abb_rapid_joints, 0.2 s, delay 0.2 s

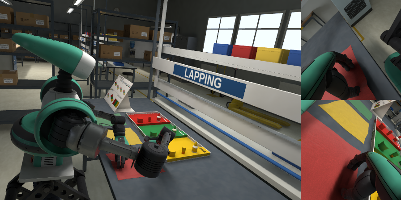R joints 79 30 -87 84 101 -54 -45, 492 13 865, 0 0 -100, 0 100 0, 53, tips 15 11 124, 24 76 126, 6 81 125, -10 40 66, -21 39 60. L joints 45 47 -63 130 69 -64 -21, 298 12 865, 0 -1 -100, 1 100 -1, 48, tips 15 -16 125, 24 -79 126, 6 -78 126, -10 -40 66, -21 -39 59. Torso joints 263. Base. Camera -1 -888 1491, 43 86 -27, 90 -41 11
T_ROB_R: MoveAbsJ [78.9,30.0,-86.8,84.5,101.0,-54.1,-44.7], vmax, fine, tool0;
T_ROB_R: g_MoveTo 52.5;
T_ROB_R: Set_thumb [14.7,10.9,124.5];
T_ROB_R: Set_index [24.1,76.3,125.7];
T_ROB_R: Set_middle [6.4,80.6,125.1];
T_ROB_R: Set_ring [-9.9,40.2,66.2];
T_ROB_R: Set_little [-21.2,39.2,59.7];
T_ROB_L: MoveAbsJ [45.0,47.4,-62.9,129.7,69.4,-64.3,-21.4], vmax, fine, tool0;
T_ROB_L: g_MoveTo 47.8;
T_ROB_L: Set_thumb [14.9,-15.8,124.6];
T_ROB_L: Set_index [24.4,-79.0,125.8];
T_ROB_L: Set_middle [6.3,-78.2,125.6];
T_ROB_L: Set_ring [-9.8,-40.3,65.8];
T_ROB_L: Set_little [-21.0,-39.3,59.2];
Set_torso [262.8];
Set_base [0.0,0.0,0.0];

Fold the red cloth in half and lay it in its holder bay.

T_ROB_R: MoveAbsJ [78.7,29.8,-86.9,84.0,101.0,-54.3,-44.9], vmax, fine, tool0;
T_ROB_R: g_MoveTo 30.6;
T_ROB_R: Set_thumb [16.2,30.7,121.9];
T_ROB_R: Set_index [22.7,65.5,123.9];
T_ROB_R: Set_middle [6.4,71.4,123.6];
T_ROB_R: Set_ring [-9.9,40.2,64.2];
T_ROB_R: Set_little [-21.3,39.2,57.7];
T_ROB_L: MoveAbsJ [44.9,47.4,-63.2,129.4,69.2,-64.6,-21.5], vmax, fine, tool0;
T_ROB_L: g_MoveTo 26.3;
T_ROB_L: Set_thumb [14.8,-21.5,124.7];
T_ROB_L: Set_index [23.3,-71.1,125.9];
T_ROB_L: Set_middle [6.3,-74.8,125.8];
T_ROB_L: Set_ring [-9.9,-40.3,65.4];
T_ROB_L: Set_little [-20.7,-39.3,59.3];
Set_base [-0.1,-0.1,0.0];
